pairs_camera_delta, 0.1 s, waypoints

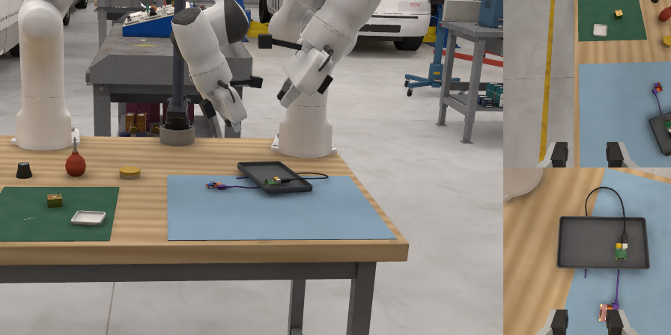R -46 -105 1711, 35 83 44, 38 30 -87, 36. L 63 -133 1360, -57 80 21, -8 -31 95, 36. Camera 1425, 4 -95 -30

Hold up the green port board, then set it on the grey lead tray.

done
